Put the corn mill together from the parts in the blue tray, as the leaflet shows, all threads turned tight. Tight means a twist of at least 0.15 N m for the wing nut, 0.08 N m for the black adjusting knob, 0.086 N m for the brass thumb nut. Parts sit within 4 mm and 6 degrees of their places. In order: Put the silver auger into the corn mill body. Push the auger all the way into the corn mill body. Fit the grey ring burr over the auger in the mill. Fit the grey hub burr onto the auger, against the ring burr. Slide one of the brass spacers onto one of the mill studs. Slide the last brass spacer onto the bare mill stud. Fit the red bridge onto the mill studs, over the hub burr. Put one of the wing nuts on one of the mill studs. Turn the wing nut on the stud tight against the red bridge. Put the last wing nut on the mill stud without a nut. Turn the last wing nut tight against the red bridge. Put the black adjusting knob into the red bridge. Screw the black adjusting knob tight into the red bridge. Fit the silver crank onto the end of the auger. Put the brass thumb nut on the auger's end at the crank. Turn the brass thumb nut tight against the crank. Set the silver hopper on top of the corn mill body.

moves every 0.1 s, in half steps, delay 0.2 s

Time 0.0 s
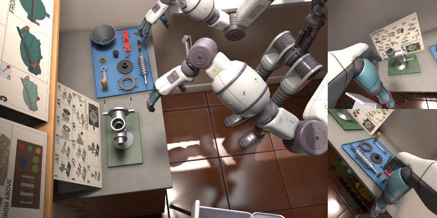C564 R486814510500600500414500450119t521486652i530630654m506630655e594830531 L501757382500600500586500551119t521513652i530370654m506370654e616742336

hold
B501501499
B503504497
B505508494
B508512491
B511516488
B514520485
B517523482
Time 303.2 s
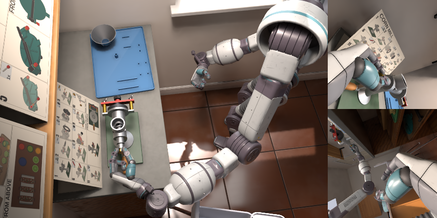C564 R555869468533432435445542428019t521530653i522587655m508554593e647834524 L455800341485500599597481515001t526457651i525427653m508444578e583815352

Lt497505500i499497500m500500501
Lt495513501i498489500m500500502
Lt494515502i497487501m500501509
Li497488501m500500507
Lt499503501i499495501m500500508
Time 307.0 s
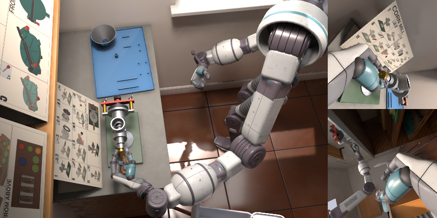C564 R554869468533432435445542428019t521530653i522587655m508554593e647834524 L456803341485500599592463514011t522463653i523419655m509444579e587812348

Lt499494498i501508498
Lt500498499i501503499
Lt500501500i500499500
hold
Lt500501500i500499500
Lt500501500
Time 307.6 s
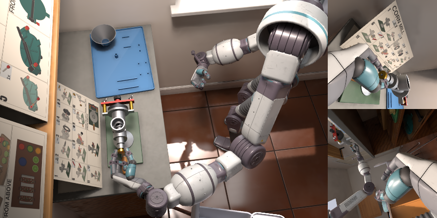C564 R554869468533432435445542428019t521530653i522587655m508554593e647834524 L456803341485500599592463514013t522465653i523417655m509444579e587812348

Lt500503500i500497500
Lt500507500i499494500m500501504
Lt500510500i499491500m500501508
Lt499511500i499490499m500502509
Lt499509500m500500508
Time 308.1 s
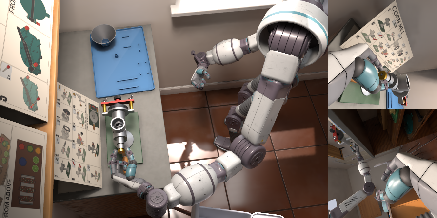C564 R554869468533432435445542428019t521530653i522587655m508554593e647834524 L456803341485500599592463514026t522473653i522409655m509446585e587812348

Lm500500506
Li500499500
hold
hold
L501500494
L504498485
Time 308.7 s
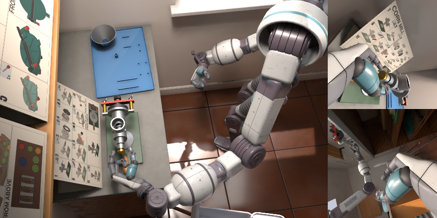C564 R554869468533432435445542428019t521530653i522587655m508554593e647834524 L456803341485500599592463514035t521480653i522404654m509446592e587812348

L507490481
L513478480498500500500
L520462483496502501500
L525446490494502501500
L531430504494504501500
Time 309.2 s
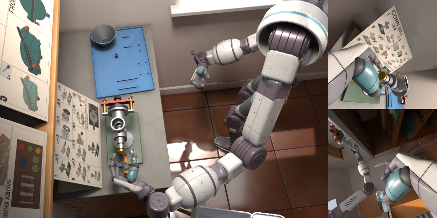C564 R554869468533432435445542428019t521530653i522587655m508554593e647834524 L458799337485501599592463514035t521480653i522404654m509446592e588810345

L533418517492504501500
L528420536490504501500
L519428550488504504500
L508444566488506504500
L495458579488506504500
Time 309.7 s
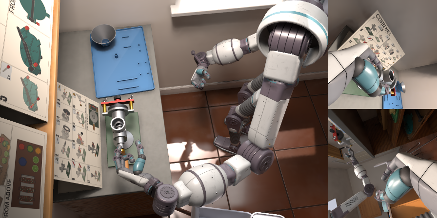C564 R554869468533432435445542428019t521530653i522587655m508554593e647834524 L466778345488511599593467515035t521480653i522404654m509446592e594808340

L485474591486506502500
L480484600484506504500
L477488604482506505500
L475488605482506505500
L475486605480506503500
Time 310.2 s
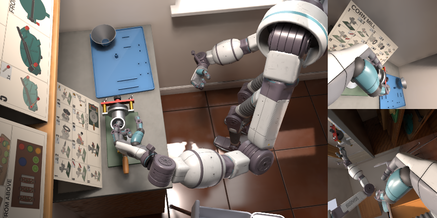C564 R554869468533432435445542428019t521530653i522587655m508554593e647834524 L462773370493525597595471514035t521480653i522404654m509446592e591807340

L475488605480506503500
L475492605480508505500
L473496605480508505500
L471500603479506505500
L471506603477506505500
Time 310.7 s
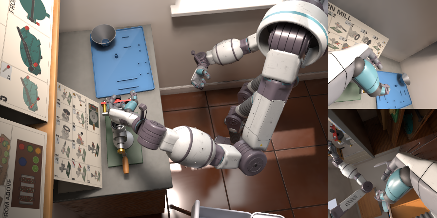C564 R554869468533432435445542428019t521530653i522587655m508554593e647834524 L455771398498542591597477512035t521480653i522404654m509446592e581803338

L468516602477508505500
L468522600477508505500
L466528598475508506500
L464530598473508506500
L464530600473508506500
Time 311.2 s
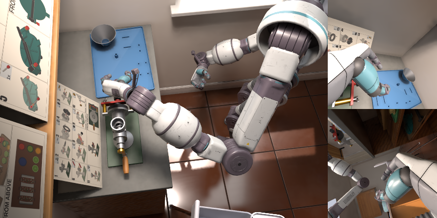C564 R554869468533432435445542428019t521530653i522587655m508554593e647834524 L448776421502559581598483510035t521480653i522404654m509446592e565796337

L464530600473508506500
L466530600473508506500
L466530600473508506500e417488557
L464532600473510506500
L464532602473510506500
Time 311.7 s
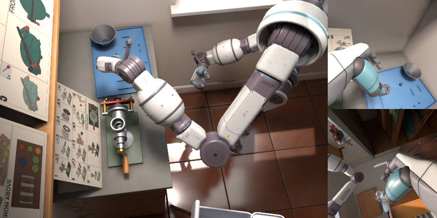C564 R554869468533432435445542428019t521530653i522587655m508554593e647834524 L438786449505579561599490504035t521480653i522404654m509446592e543789345

L464532602471510506500
L466530602469510507500
L466530602469510509500
L467530604469510509500
L467532604469510507500
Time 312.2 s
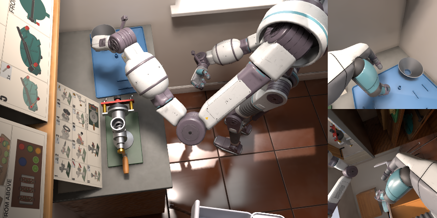C564 R554869468533432435445542428019t521530653i522587655m508554593e647834524 L430794472505592540600495497035t521480653i522404654m509446592e523787368

L466532602469510507500
L470536597469510509500
L473540591471510508500
L475542580475508506500
L478542568480506505500
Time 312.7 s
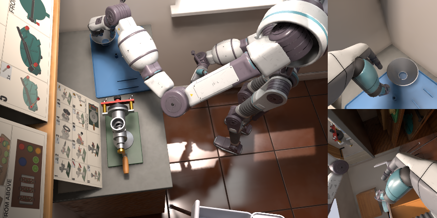C564 R554869468533432435445542428019t521530653i522587655m508554593e647834524 L421804499502599510599499487035t521480653i522404654m509446592e510784397

L483538553486506504500
L487534538490504503500
L491524524
L496518517
L497508507
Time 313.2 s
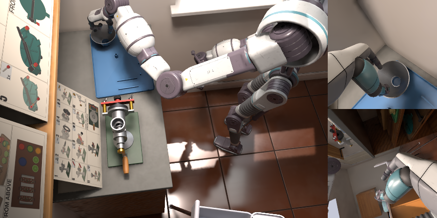C564 R554869468533432435445542428019t521530653i522587655m508554593e647834524 L417812509500600500599500484035t521480653i522404654m509446592e508783412

L498502502
hold
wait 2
Lt500508501i500490499m499498506
Lt500526500i502472496m498483529
Lt500547490i505453486m497443546
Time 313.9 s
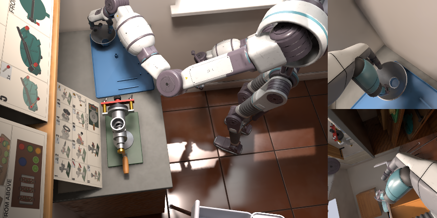C564 R554869468533432435445542428019t521530653i522587655m508554593e647834524 L417813510500600500599500484044t521486654i522397654m508445597e508783413

Lt499549481i508451479m498413533
Lt499535480m499421509
Lt500518485i503484489
Lm500479493
Lm500490495
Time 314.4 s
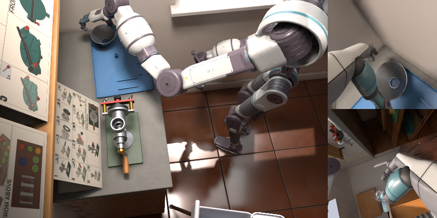C564 R554869468533432435445542428019t521530653i522587655m508554593e647834524 L417813510500600500599500484119t521543632i530341631m505348636e508783413

L500502500t501495505i500502502m500499501
L500506502t501489510i500506506m500506506
L500512502t500489509i500509509m500510509
L501522504t500489507i500511509m500510509
L501532506t500491506i500511509m500511509
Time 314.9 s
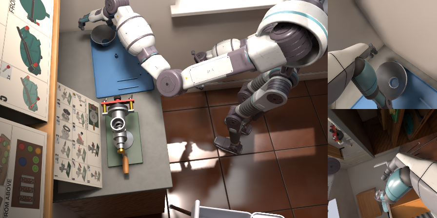C564 R554869468533432435445542428019t521530653i522587655m508554593e647834524 L417815511500600500599500484119t521534640i529347638m505350641e508784413

L501538506i500511508m500505504
L499536504t500496502i500505504m500505503
L498532500t500498501i500505504m500504503e504506497
L500526500t500498501i501503502
L500520498t500504498i500505502m500502501
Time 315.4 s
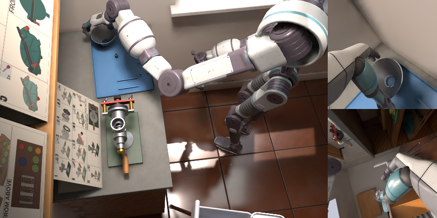C564 R554869468533432435445542428019t521530653i522587655m508554593e647834524 L416824512500600500599500484119t522524646i529359648m505360649e510786414

L500512500i500501500
Lt500498501
Lt500497500i500501500m500501500
Lt500494502i500504502m500502501
Lt500499500i500499500m500499500
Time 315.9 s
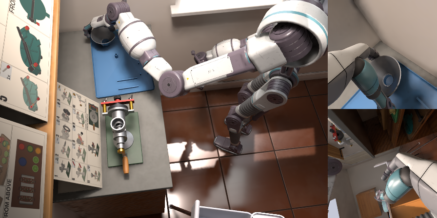C564 R554869468533432435445542428019t521530653i522587655m508554593e647834524 L416826512500600500599500484119t522523646i530363649m505361649e510787414

Lt500499501i500499500m500499500
L500502500t500502500i501500500m500501501
Lt500498502i500504503m500505503
L500502500t500496503i500505503
Lt500495503i500501500m500505503
Lt500498501i500500499m500505503
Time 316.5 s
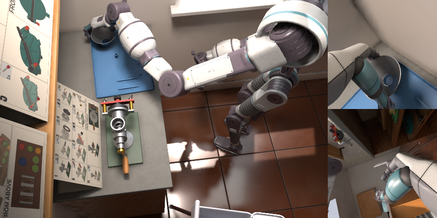C564 R554869468533432435445542428019t521530653i522587655m508554593e647834524 L416826512500600500599500484119t521522648i530363650m506364652e510787414

Lt500499500m500505502
L500502500m500506501
Lm500505500
Lm500504500
Lm500505500
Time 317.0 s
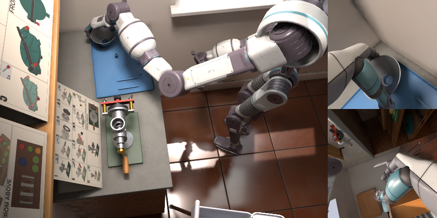C564 R554869468533432435445542428019t521530653i522587655m508554593e647834524 L416827512500600500599500484119t521521648i530363649m506373655e510787414

Lm500505500
Lm500505500
Lm500505500
Lt500495502i500502501m500501500
Lt500488503i500507502m500502500
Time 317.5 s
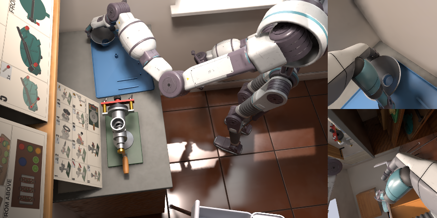C564 R554869468533432435445542428019t521530653i522587655m508554593e647834524 L416826512500600500599500484119t521521648i530364650m506381654e510787414

Lt500481504i499511503m500504500
Li499511503m500507500
Lt500487503i499511504m500509501
hold
L500500500t499488503i500512504m501508501
L500494500
